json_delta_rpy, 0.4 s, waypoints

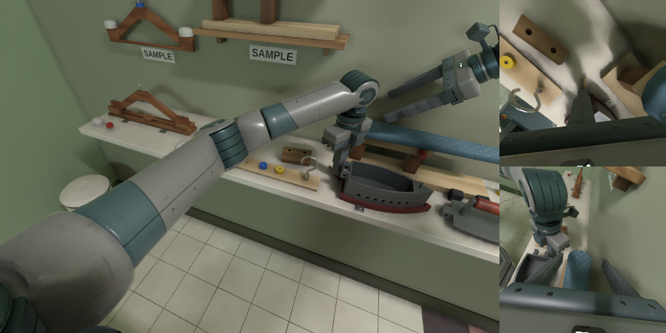R 820 -91 1038, 17 71 -69, 98 -3 21, 96. L 731 -3 848, 7 -5 -100, 80 -59 8, 0. Base. Camera 133 32 1323, 70 30 -65, 39 -92 0

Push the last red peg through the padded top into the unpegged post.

{"right": {"position": {"x": -0.1, "y": 0.3, "z": 0.8}}, "left": {"position": {"x": 0.8, "y": 15.9, "z": 12.3}, "rotation": {"roll": 0.4, "pitch": 0.3, "yaw": 0.2}}, "base": {"forward": 0.1, "left": 0.0, "turn_left": 0.0}}
